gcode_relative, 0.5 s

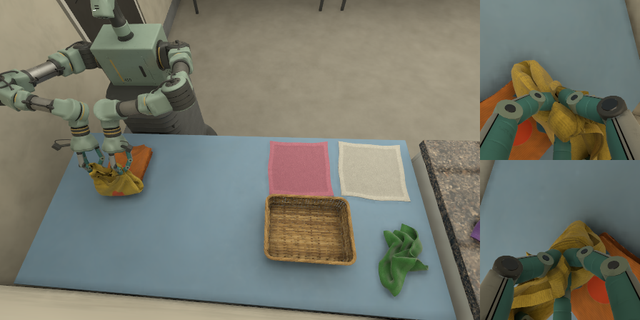R 551 -84 966, 58 0 -82, -82 -4 -58, 5, tips 0 -6 145, 8 8 145, -10 9 142. L 551 42 966, 58 0 -82, 82 4 58, 4, tips 0 7 146, 3 -9 145, -14 -4 143. Base. Camera 969 612 1835, -49 -10 -87, -8 99 -7

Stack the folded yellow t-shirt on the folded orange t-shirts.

T1 G91 G1 X-44.3 Y0.4 Z-24.1 A0.0 B0.0 C0.0 S29.9
T2 G91 G1 X-43.7 Y-0.4 Z-24.7 A0.0 B0.0 C0.0 S33.9
